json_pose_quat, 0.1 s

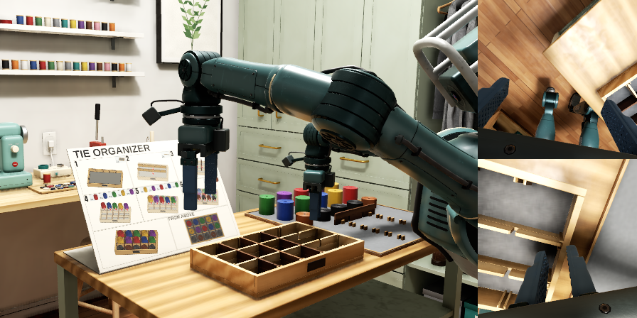R 371 -326 87, 0 0 -100, -14 -99 0, 23. L 533 183 241, 0 0 -100, 0 -100 0, 110. Base. Camera 289 1025 443, 21 -97 -16, -98 -21 2
{"right": {"position": [0.371, -0.326, 0.087], "rotation": [0.001, -0.998, 0.068, -0.001], "gripper": 0.023}, "left": {"position": [0.533, 0.183, 0.241], "rotation": [0.000, 1.000, 0.001, 0.001], "gripper": 0.110}, "base": [0.000, 0.000, 0.000]}

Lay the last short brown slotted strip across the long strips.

{"right": {"position": [0.355, -0.366, 0.088], "rotation": [0.001, -1.000, -0.015, -0.001]}, "left": {"position": [0.533, 0.183, 0.242]}}
